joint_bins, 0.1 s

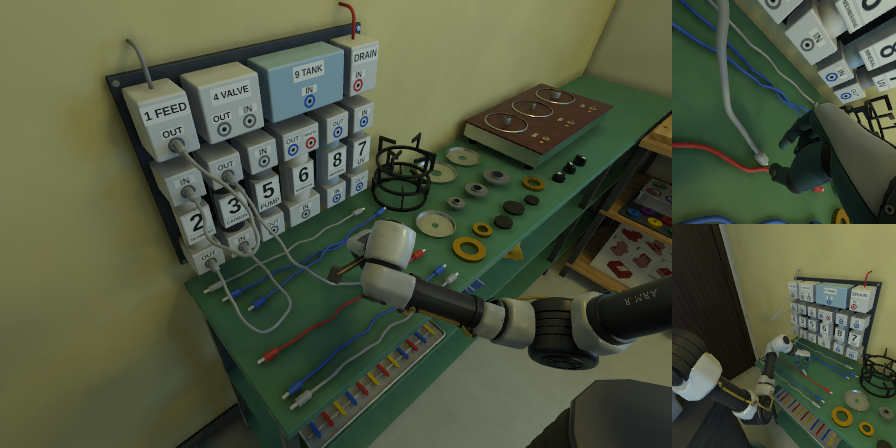R joints 10 16 98 -20 -91 42, 429 -425 856, -18 -16 -97, 64 -77 1, 11, tips 15 28 124, 15 65 125, 6 43 74, -10 40 66, -21 39 59. Torso joints 374. Base. Camera 388 119 1481, 15 -73 -67, -98 -21 1

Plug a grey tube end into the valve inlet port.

129 123 120 118 133 122 29 128 128 128 128 128 128 128 128 128 128 128 128 128 128 128 128 128 128 128
